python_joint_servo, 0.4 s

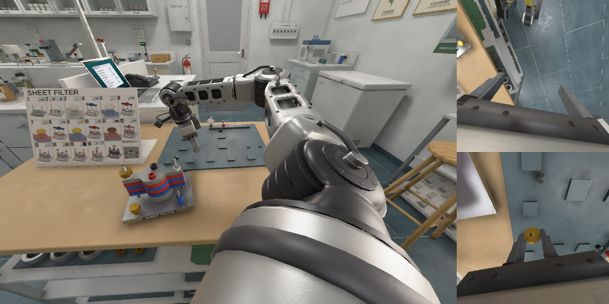R joints 111 67 -117 88 -88 94 -30, 424 -454 875, -14 -17 -98, 74 -67 0, 29. L joints 137 40 -100 82 124 -115 46, 407 224 1171, 0 0 -100, 0 100 0, 110. Torso joints 322. Base. Head -62 36. Camera 81 -77 1211, 38 -71 -59, -88 -47 0
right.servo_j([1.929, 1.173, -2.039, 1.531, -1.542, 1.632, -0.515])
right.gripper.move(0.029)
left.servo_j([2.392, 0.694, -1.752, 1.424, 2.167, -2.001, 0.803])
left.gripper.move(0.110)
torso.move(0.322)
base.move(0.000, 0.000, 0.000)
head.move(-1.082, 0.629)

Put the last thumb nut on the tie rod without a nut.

right.servo_j([1.986, 1.360, -1.940, 1.736, -1.445, 1.537, -0.508])
right.gripper.move(0.000)
left.servo_j([2.391, 0.694, -1.753, 1.424, 2.166, -2.001, 0.802])
